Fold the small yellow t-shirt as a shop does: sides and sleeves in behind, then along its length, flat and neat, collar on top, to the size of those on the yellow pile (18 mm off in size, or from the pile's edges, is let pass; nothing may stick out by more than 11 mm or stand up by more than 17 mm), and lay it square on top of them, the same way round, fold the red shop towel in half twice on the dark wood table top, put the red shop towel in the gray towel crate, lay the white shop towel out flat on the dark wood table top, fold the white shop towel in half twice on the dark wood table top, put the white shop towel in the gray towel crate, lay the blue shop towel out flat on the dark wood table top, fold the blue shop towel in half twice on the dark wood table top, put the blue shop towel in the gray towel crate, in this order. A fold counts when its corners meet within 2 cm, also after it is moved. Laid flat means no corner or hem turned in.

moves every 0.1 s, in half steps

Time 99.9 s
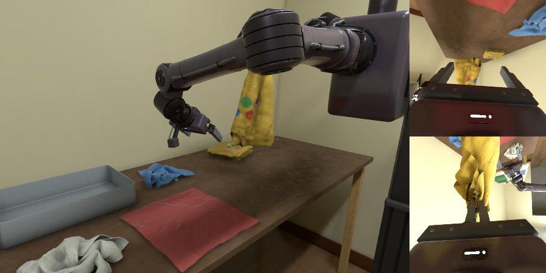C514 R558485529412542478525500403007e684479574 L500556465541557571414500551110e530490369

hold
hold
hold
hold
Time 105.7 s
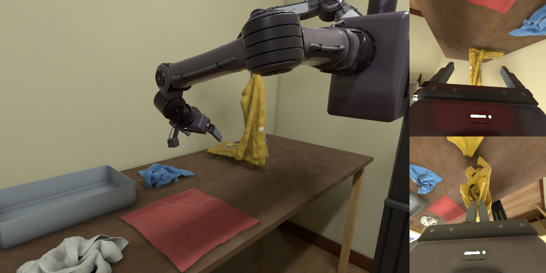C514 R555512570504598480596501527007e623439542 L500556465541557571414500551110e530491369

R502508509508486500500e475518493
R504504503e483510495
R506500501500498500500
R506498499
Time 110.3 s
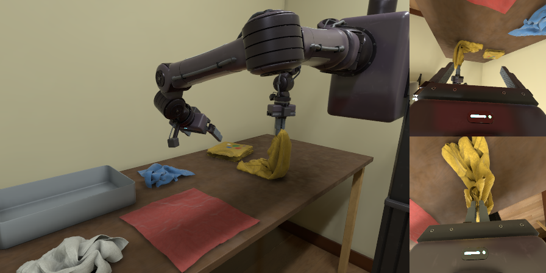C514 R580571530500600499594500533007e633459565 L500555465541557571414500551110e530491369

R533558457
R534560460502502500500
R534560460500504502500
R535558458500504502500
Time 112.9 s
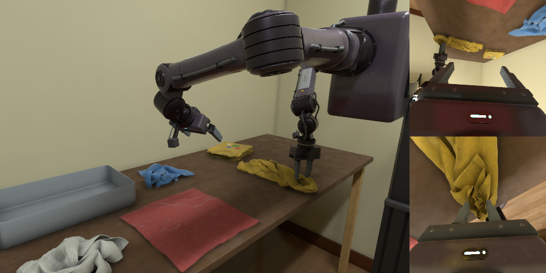C514 R599607505500600500597500525046e616491562 L500556465541557571414500551110e530491369

R502498500
hold
hold
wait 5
R504476503500504500500 L510506514496502501495
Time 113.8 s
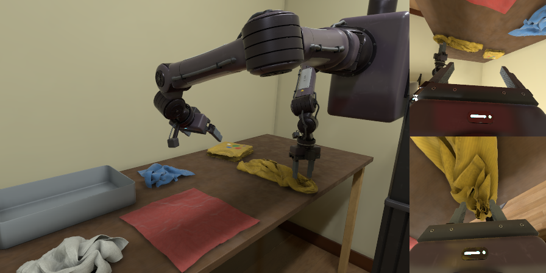C514 R599607505500600500597500525055e616491562 L500556465541557571414500551110e530491369

R505450507500510500500 L519516530491506504486
R503428517500516502500 L528526546488508510500
R503418525500520502500 L533530559486510511478
R502428533498522500500 L536530566484510511500
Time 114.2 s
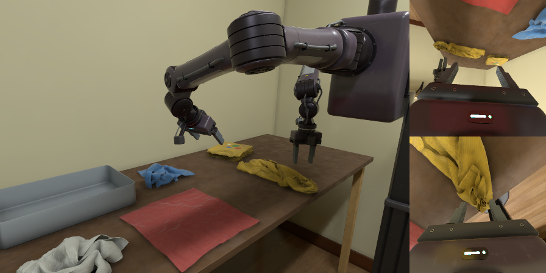C514 R599590510499600500599501512055e623482566 L505562477542567561418500557088e524490375

R501448539496522499500 L536530566481510513491e456488561
R496464550496526501500 L536530566483508513500e459484565
R494474564494528501497 L536526568485506513494
R491480578492528500500e579480523 L538524568485506513500
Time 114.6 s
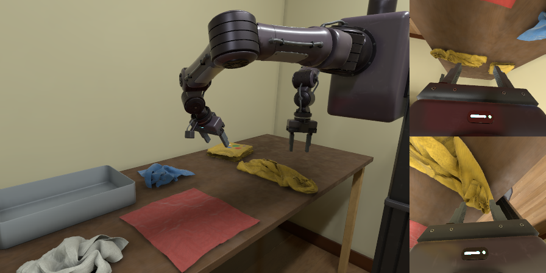C514 R598583522499600496600501492055e638475572 L513569492539578550421500561075e515487389

R487482587492528500500 L540524569486506511494
R484484595493528503500 L540522569486506511500
R481486598493528503500 L540522569485506513494
R479488598494528501500 L540524569485506513500
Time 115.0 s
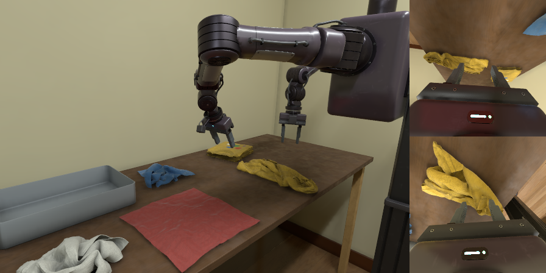C514 R593580543496599490596501471052e654473575 L521574507533586538424500565063e509486407

R480492594494530501500 L539524571485506513495
R479498586493530503500e518504501 L538524568485506513500
R479502579493528503500 L540526569488506512497e504496615
R478510573495528503500 L538528568487506514500
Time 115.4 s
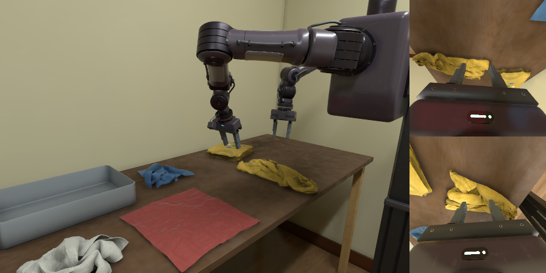C514 R588580562492599486587500450052e659474576 L529580523526592527427500569055e507486431

R477520569495530503500e497536506 L536528568487504514496
R475528566497530504500e495544507 L538528566487504514500
R478534563497530504500e483534503 L538528566487504514500
R480530549497524504500e481522502 L531524553489504512500
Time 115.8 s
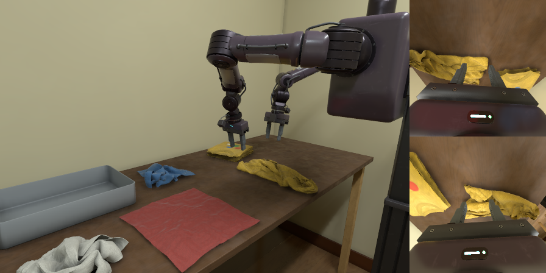C514 R583587577487598485574500432052e658481577 L537587538518597517430500571051e514487456

R486522532497516504500 L522518535492502509500
R491510515500508502500 L511506516
hold
hold
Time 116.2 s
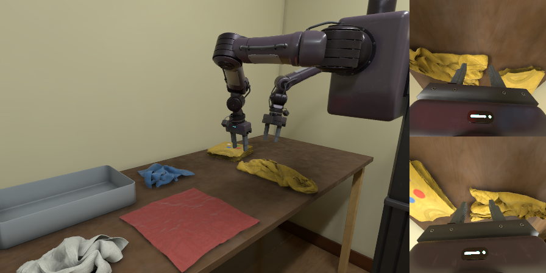C514 R582589580485598485570500429052e657484577 L539589541515598514430500572051e519488464

hold
hold
L500498500
R500498498
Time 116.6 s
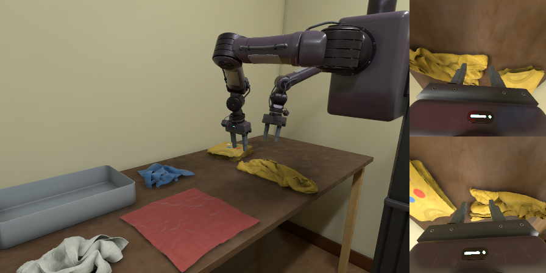C514 R582589580485598485570500429052e657484577 L539589542515598515430500572051e519488464

hold
hold
R494512497500500500497 L504508511500500500497
R487528502500498500500 L506520530500498500496
R481546504500496500500 L509534547500496500500
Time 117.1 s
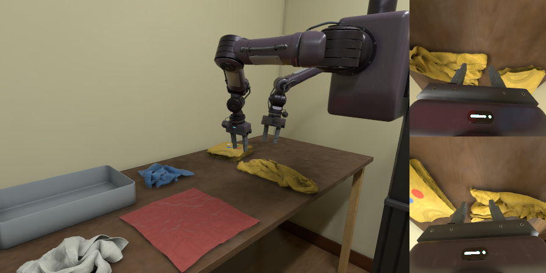C514 R580592580485598485570500429052e654485577 L540591545515598515430500571051e521490467

R478556506500496500500 L510540555500494500500
R482556501502494500495 L511542547500494502500
R486550497 L510540531502494502500
R493546493502498500500 L510540514
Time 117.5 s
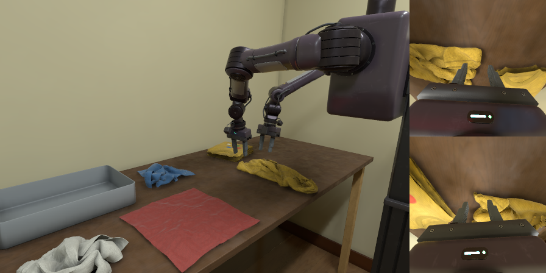C514 R576604581486598485573500432044e647493576 L542600555514598515427500568047e530497477

R496542491 L507538505
R496538491 L506538503
R495534493 L504536503
R497526495 L504528501
